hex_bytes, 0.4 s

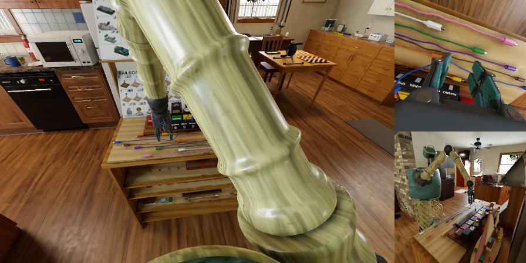R -166 540 626, -3 99 16, -99 -1 -13, 48. Base. Head -29 39. Camera 620, 0 64 77, 100 0 0

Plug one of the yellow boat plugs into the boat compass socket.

6CA82C88B7F999B8049FB800800800800800
